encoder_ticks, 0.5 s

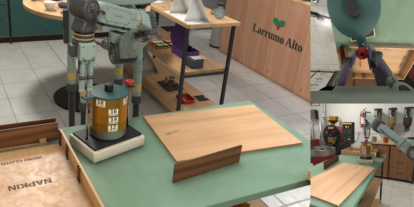R joints 1 124 91 58 60 106 -155, 704 -334 262, 0 -1 -100, 100 3 0, 30. Torso joints 619. Base. Camera 1925 -721 805, -80 43 -42, 44 90 8
2065,3460,3085,2705,2728,3257,285,30,619,0,0,2048

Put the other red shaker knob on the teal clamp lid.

2032,3447,3062,2745,2739,3252,416,0,619,0,0,2048
